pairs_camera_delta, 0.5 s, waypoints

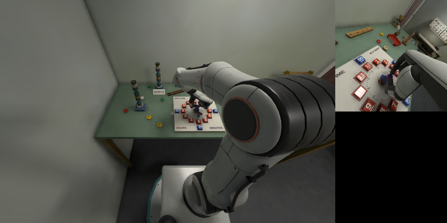R 207 -30 754, 3 64 77, 98 -15 9, 6, tips 25 46 155, 25 84 157, 9 64 89, -14 61 80, -31 60 72. Base. Head 0 50. Camera 1410, 0 -64 -77

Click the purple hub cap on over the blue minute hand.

position x=-1 y=+5 z=+6 grip=-6 thumb thumb_x=+1 thumb_y=+18 thumb_z=-9 index index_x=+3 index_y=-17 index_z=-9 middle middle_x=+0 middle_y=+0 middle_z=+0 ring ring_x=+0 ring_y=+1 ring_z=-1 little little_x=+0 little_y=+0 little_z=+0 | base forward=+0 left=+0 turn_left=+0.0 | head pan=+0.1 tilt=+0.0
